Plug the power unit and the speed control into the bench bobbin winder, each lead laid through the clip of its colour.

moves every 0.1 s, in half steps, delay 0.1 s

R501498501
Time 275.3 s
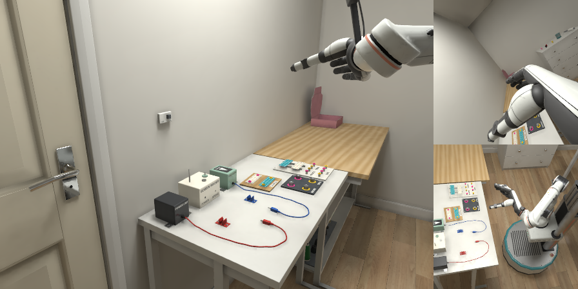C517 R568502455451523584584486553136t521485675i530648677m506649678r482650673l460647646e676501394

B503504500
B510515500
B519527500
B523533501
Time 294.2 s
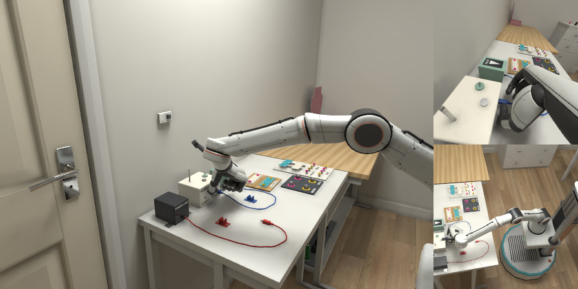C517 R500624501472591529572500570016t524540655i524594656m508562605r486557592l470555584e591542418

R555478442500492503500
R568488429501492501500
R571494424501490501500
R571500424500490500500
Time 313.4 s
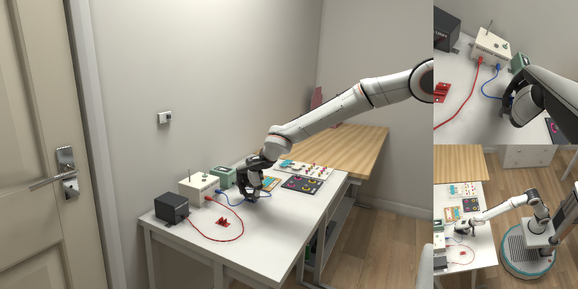C517 R526627491501600499447501585000t525557655i527573657m509564589r486560580l469559572e623513414

R520502551500482503500
R531502551
R533502541500498503500
R530504533
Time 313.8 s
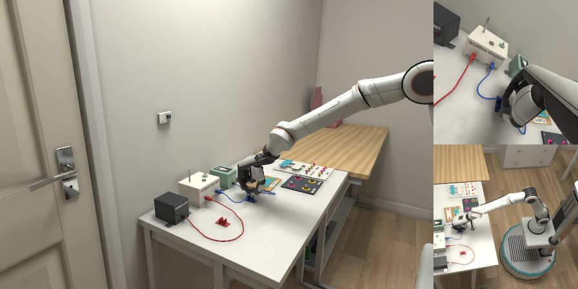C517 R531628502500600499437501578000t525557655i527573657m509564589r486561579l469559572e625514420

R523502523
R517500517
R508500508
hold
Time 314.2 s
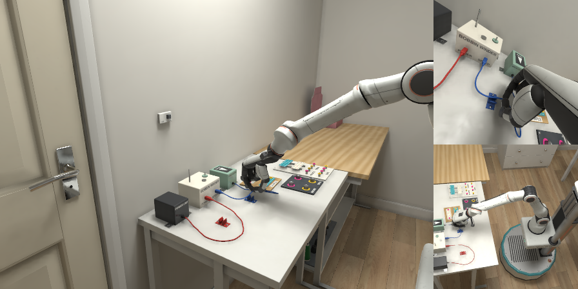C517 R534628506500600499437501578000t525557655i527573657m509564589r486561579l469559572e626514422

hold
hold
R501504499
R501510499
R501516499
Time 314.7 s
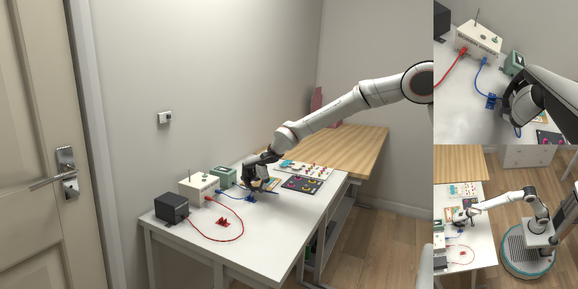C517 R534629506500600499437501578000t525557655i527573657m509564589r486561579l469559572e626515422

R500516500503500500500
R500516500
R500514497500500500500
R500512497
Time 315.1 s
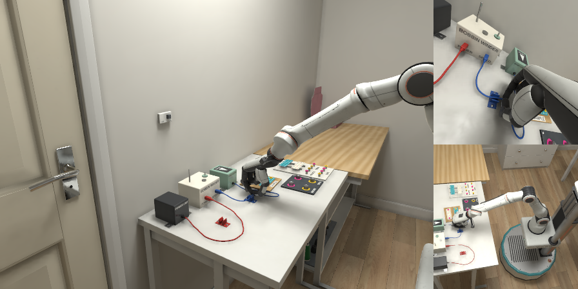C517 R534633506500600500437500578000t525557655i527573657m509564589r486561579l469559572e624516423

R500508497
R501504499
hold
hold
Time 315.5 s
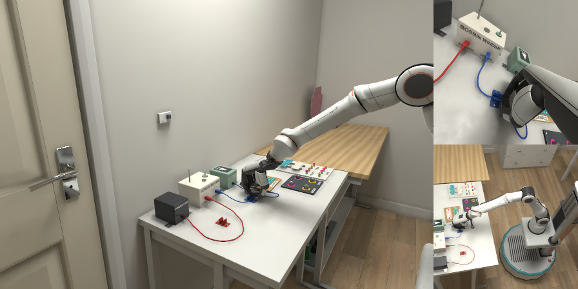C517 R534635506500600500437500578000t525557655i527573657m509564589r486561579l469559572e624516423

hold
Rt501508496i501493495m500500501r500500501l500500501
Rt500499497i499502497m500498507r500497504l501498505
Rt500490499i498513499m500497511r500495508l501497510
Rt500486501i498516500m500499508r500497512l501498507
Rt500488501i498514501m500500504
